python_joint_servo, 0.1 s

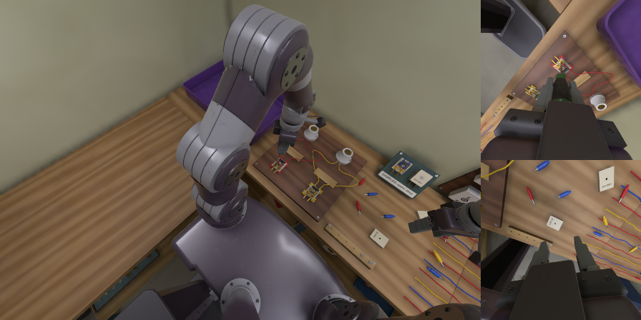R joints 9 14 22 103 0 41 -45, 422 -250 172, 1 -1 -100, 59 -81 1, 52. L joints 4 3 29 115 0 34 120, 360 212 160, 0 0 -100, 83 56 0, 31. Torso joints 706. Base. Camera -13 46 749, 34 34 -88, 71 -70 0
right.servo_j([0.164, 0.246, 0.379, 1.798, -0.006, 0.709, -0.786])
right.gripper.move(0.052)
left.servo_j([0.076, 0.048, 0.507, 1.999, -0.001, 0.588, 2.086])
left.gripper.move(0.031)
torso.move(0.706)
base.move(0.000, 0.000, 0.000)

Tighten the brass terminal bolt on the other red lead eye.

right.servo_j([0.163, 0.248, 0.379, 1.796, -0.006, 0.710, -0.786])
left.servo_j([0.073, 0.050, 0.512, 2.001, -0.003, 0.579, 1.680])
left.gripper.move(0.021)
